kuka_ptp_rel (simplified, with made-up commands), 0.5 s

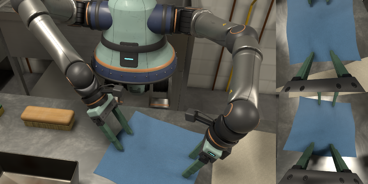R joints 122 9 -133 85 -30 34 -35, 508 46 16, 15 51 -85, 96 -28 1, 54. L joints 107 28 -124 46 -41 85 -97, 570 240 16, -9 -33 -94, -96 28 -1, 54. Torso joints 239. Camera 986 155 608, -76 -11 -65, -14 99 0

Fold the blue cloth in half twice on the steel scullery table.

R: PTP_REL {A1 0.20, A2 -0.24, A3 0.21, A4 -0.59, A5 0.06, A6 1.25, A7 -0.14}
R: GRIP(44.0)
L: PTP_REL {A1 0.70, A2 -0.11, A3 -0.12, A4 0.34, A5 -0.42, A6 0.35, A7 0.36}
L: GRIP(42.3)
